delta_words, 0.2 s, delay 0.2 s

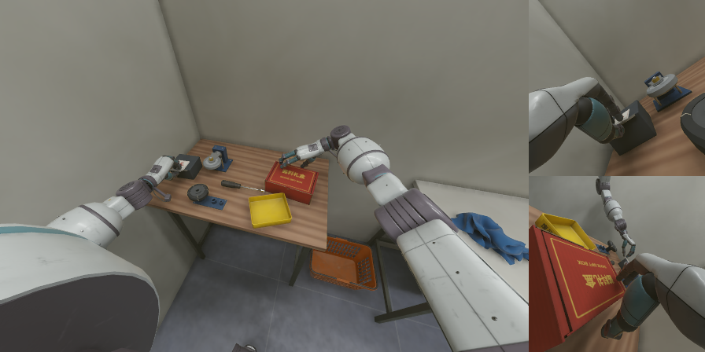R 144 594 654, -42 87 25, -89 -34 -29, 103, tips 21 -4 153, 30 120 155, 6 120 154. L -425 589 617, -2 75 66, -14 65 -75, 7, tips 21 -42 153, 30 -69 155, 6 -69 155. Base. Head 22 46. Camera 681, 0 72 70, 100 0 0

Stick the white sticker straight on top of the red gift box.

R right 0 open 1t500500500i500500500m500500500 L left 1 up 2 near 1 close 7t500494500i500505500m500505500 B500500500
